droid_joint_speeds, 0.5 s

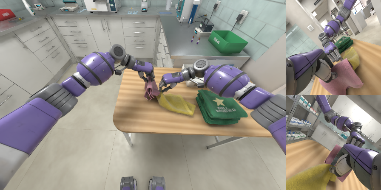R joints 82 43 -65 74 124 -64 -81, 530 -113 886, 1 36 -93, 0 93 36, 0, tips 15 39 123, 17 56 125, 7 45 63, -10 43 56. L joints 85 20 -57 70 100 -64 -62, 565 -40 931, 6 -30 -95, 3 95 -30, 0, tips 15 -37 123, 16 -58 125, 6 -45 62, -10 -43 56. Torso joints 434. Base. Head 0 52. Camera 161 -1 1310, 62 0 -78, 0 -100 0

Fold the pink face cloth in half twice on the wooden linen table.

[-0.02, -0.06, -0.01, 0.02, -0.05, 0.07, 0.05, 1.00, 0.000, 0.000, 0.000, 0.000, 0.000, 0.000, 0.000, 0.000, 0.000, 0.000, 0.000, 0.000, -0.13, 0.10, 0.10, 0.00, 0.10, -0.01, -0.21, 1.00, 0.000, 0.000, 0.000, 0.000, 0.000, 0.000, 0.000, 0.000, 0.000, 0.000, 0.000, 0.000, 0.000, 0.000, 0.000, 0.000, 0.00, 0.00]
